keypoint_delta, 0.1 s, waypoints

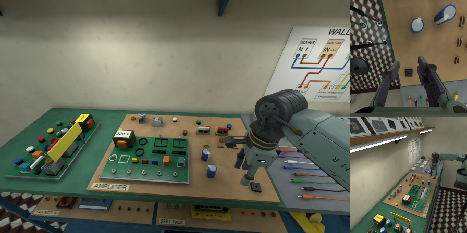R 215 415 246, -1 100 0, 20 0 98, 44. Base. Head 4 38. Camera 505, 0 62 79, 100 0 0

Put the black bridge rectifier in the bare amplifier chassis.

R532507496505500500498500501 B499500500
